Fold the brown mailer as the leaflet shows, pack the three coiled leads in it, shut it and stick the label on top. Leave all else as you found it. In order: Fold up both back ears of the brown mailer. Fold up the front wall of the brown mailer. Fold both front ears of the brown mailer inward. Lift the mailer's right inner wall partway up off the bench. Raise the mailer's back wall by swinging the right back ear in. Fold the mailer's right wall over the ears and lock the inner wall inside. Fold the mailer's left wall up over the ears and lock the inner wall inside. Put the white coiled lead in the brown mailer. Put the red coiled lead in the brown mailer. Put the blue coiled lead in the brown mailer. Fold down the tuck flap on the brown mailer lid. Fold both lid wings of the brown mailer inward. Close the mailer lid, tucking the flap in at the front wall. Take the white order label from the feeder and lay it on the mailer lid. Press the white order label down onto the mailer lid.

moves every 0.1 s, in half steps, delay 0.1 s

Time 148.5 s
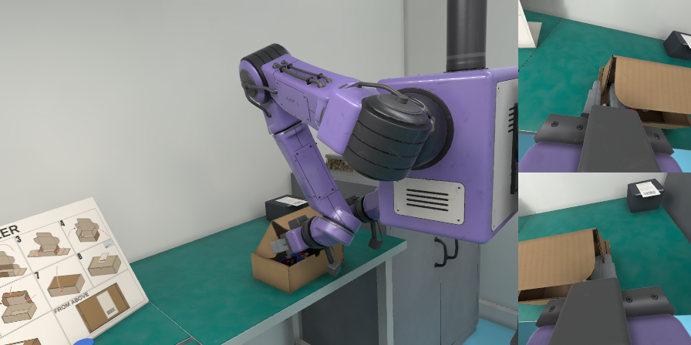C512 R539598518441544567574499567002e627551540 L504597484443545568577501564018e506492446

L503466458470526485500
L474470469455538474504e399402330
L460476476451546468500e396414292
L458480482454550465500
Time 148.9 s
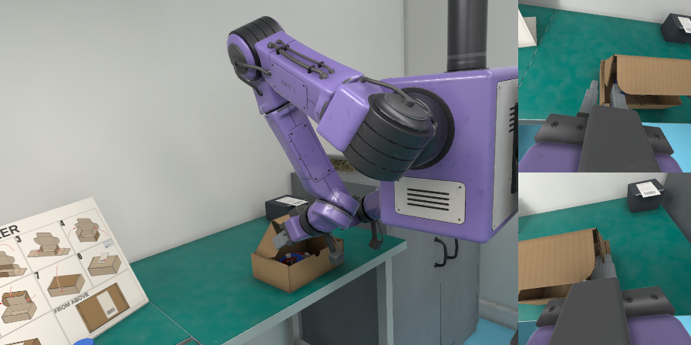C512 R539598518440544567574499567002e627551540 L504591477459564566587504550026e493477422

L460482487456552466508
L464474493458556467500
L468466497459558469500
L474454504460564472518
